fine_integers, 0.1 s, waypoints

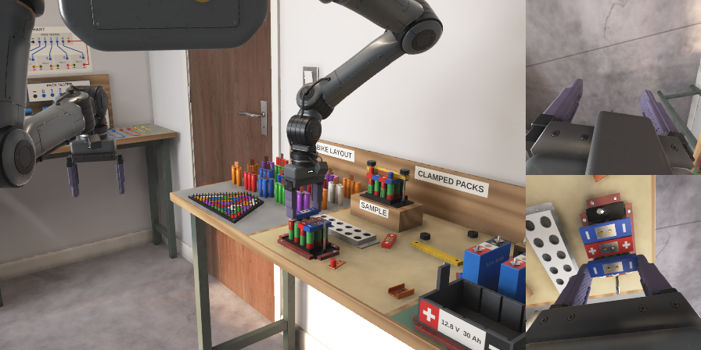R 247 -311 96, 0 0 -100, -40 91 0, 71. L 261 187 184, 0 0 -100, 0 -100 0, 94. Base. Camera -907 2 523, 95 -17 -27, -18 -98 -2
24676,-31132,9600,6483,-30712,27,7147,26126,18708,18435,-31404,4,-7,9400,0,0,0

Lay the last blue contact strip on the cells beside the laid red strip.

24642,-31217,9164,6430,-30729,37,6247,26066,18670,18454,-31416,1,-1,9400,4,0,1
